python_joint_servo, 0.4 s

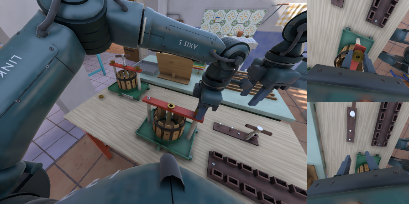R joints 126 58 -113 104 -71 94 -48, 432 -297 270, 0 -1 -100, -100 0 0, 44. L joints 119 -10 -108 79 -56 76 158, 383 -129 220, 0 1 -100, -98 21 0, 30. Torso joints 336. Base. Head 7 43. Camera 111 10 509, 73 9 -68, 12 -99 0
right.servo_j([2.205, 1.011, -1.976, 1.808, -1.233, 1.648, -0.830])
right.gripper.move(0.044)
left.servo_j([2.080, -0.178, -1.882, 1.380, -0.985, 1.324, 2.757])
left.gripper.move(0.030)
torso.move(0.336)
base.move(0.000, 0.000, 0.000)
head.move(0.123, 0.749)

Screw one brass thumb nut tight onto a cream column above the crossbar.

right.servo_j([2.207, 1.010, -1.975, 1.810, -1.232, 1.649, -0.826])
left.servo_j([2.085, -0.163, -1.883, 1.421, -0.988, 1.309, 2.776])
left.gripper.move(0.000)
